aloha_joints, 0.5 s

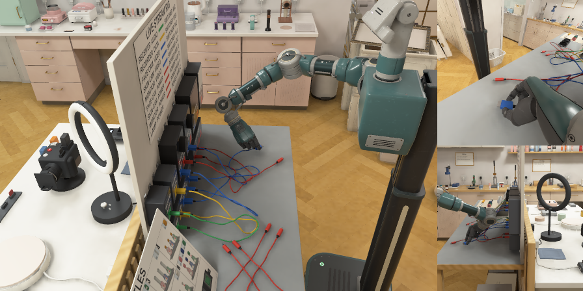R joints 84 26 -113 63 -45 92 93, 472 -119 36, -40 -28 -87, -58 82 0, 6, tips 17 33 124, 17 62 125, 7 45 62, -10 43 56, -22 41 51. Torso joints 737. Base. Camera 226 1166 972, 25 -77 -58, -96 -28 -3
[1.465, 0.448, -1.978, 1.094, -0.787, 1.609, 1.620, 0.06, 0.017, 0.033, 0.124, 0.017, 0.062, 0.125, 0.007, 0.045, 0.062, -0.010, 0.043, 0.056, -0.022, 0.041, 0.051, 0.737, 0.000, 0.000, 0.000]

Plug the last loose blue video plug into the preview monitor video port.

[1.436, 0.402, -1.989, 1.022, -0.793, 1.648, 1.594, 0.00, 0.018, 0.055, 0.115, 0.019, 0.040, 0.116, 0.007, 0.045, 0.062, -0.010, 0.043, 0.056, -0.022, 0.041, 0.051, 0.737, 0.000, 0.000, 0.000]
